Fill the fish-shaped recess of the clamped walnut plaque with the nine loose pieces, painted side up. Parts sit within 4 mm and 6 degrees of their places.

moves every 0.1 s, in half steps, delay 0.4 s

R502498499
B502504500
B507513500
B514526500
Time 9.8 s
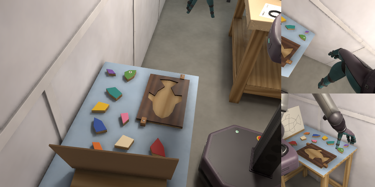C545 R576651539500600500408500538096t515488623i521606624m504606625r487607622l472604602e631526493

R496500495 B521538500
B526548500
B529553499
B529554499
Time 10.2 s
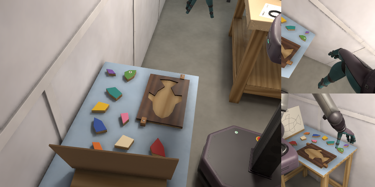C545 R573651537500600500408500538096t515488623i521606624m504606625r487607622l472604602e630526491

B528551500
B524546500
B519537500
B513525500
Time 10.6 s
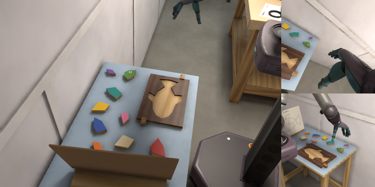C545 R555651522500600500408500538096t515488623i521606624m504606625r487607622l472604602e613526478

B507511500
hold
hold
hold
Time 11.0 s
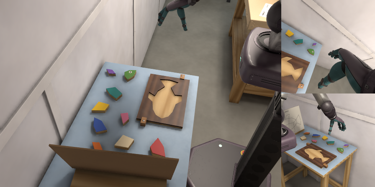C545 R538651508500600500408500538096t515488623i521606624m504606625r487607622l472604602e596526464

hold
hold
hold
hold
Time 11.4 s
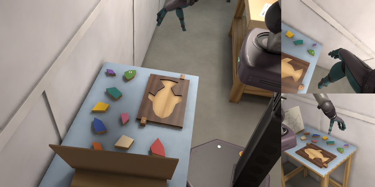C545 R538651509500600500408500538096t515488623i521606624m504606625r487607622l472604602e593526462

hold
hold
Ri501500500m501500500r500484501l500495502
Ri502500500r500456492l502471507
Rm502500500r502438465l506442491
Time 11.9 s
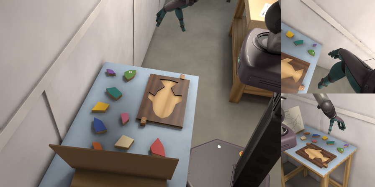C545 R537651508500600500408500538096t515488623i521606624m504606625r487607622l472604602e593526462

Ri502500500r503452448l507441463
Rr502478457l505467455
Rl501493467
Rr500500495l500500489
R502500499t500503501i500496501m500496500r500501496l500500495
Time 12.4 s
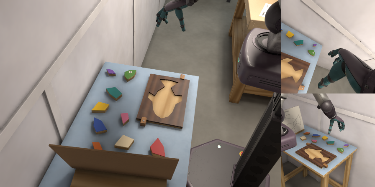C545 R537651508500600500408500538096t515488623i523605624m505606625r488561612l474573608e593526462

R496506499t500512501i500485501m500488500
R489516499m500488500
R470536500500504500500t500513500i500489500m500488500
R454560501500510500500t500504500m500495500
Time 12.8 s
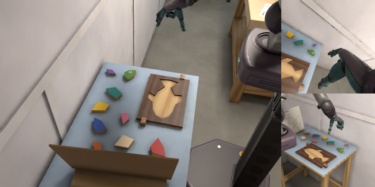C545 R537651508500600500408500538096t515488623i524605624m506606625r490539569l478539562e593526462

R430586501500520500500t500506500i500497500m500495500
R411608501500528500500t500505500i500499500m500499500
R401624500500534500500t500514500i500495500m500495500r500500498l501501498
R394630500503538501500t500503500i500499500m500498500r500500499l501500500
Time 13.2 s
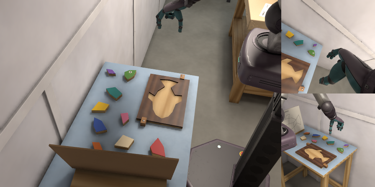C545 R536653508500600500408500539077t515500624i524590625m506593625r490540566l478539560e590527463

R392632501503542501500t500498500r500500501e354650425
R392632501503542501500i500502500r500500501e372658421
R392634501503542501500e392662427
R394634500503542501500
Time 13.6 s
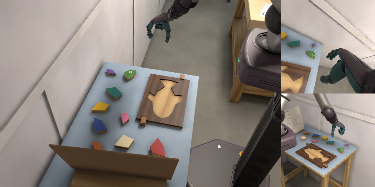C545 R523668508501600499413501550065t515508624i524587626m506589625r490540566l478539559e569539461

R406626498501536502500
R423614499501530502500
R451590498501522502500
R475566500
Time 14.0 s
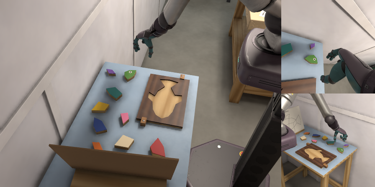C545 R506689509501600499426501568066t515507624i524587626m506588625r490540566l479539560e548562452

R491540499
R498520501501504502500
hold
hold
